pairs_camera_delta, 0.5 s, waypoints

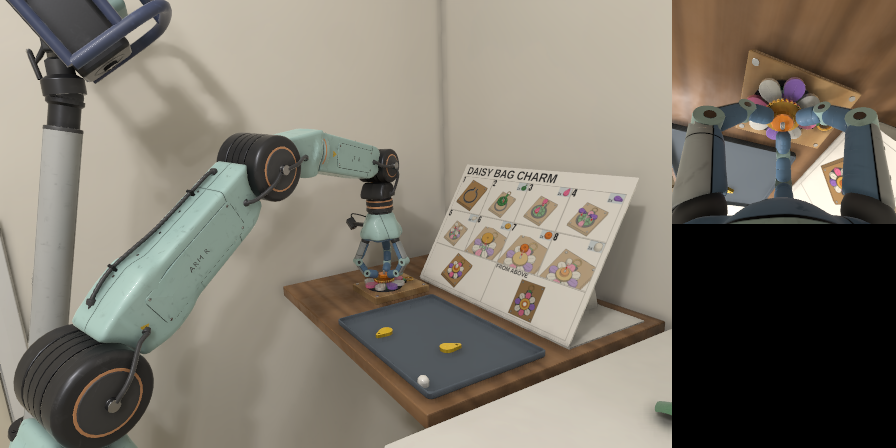R 110 118 1051, 8 97 21, 96 -13 25, 26, tips 0 -21 132, 17 13 132, -19 10 132. Base. Camera 390, -7 -97 -22

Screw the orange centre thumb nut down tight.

position x=+0 y=+0 z=+0 rotation rx=-4.8 ry=-62.6 rz=-13.9 grip=-1 thumb thumb_x=+0 thumb_y=+0 thumb_z=+0 index index_x=+1 index_y=-2 index_z=+0 middle middle_x=+0 middle_y=+1 middle_z=+0 | base forward=+0 left=+0 turn_left=+0.0
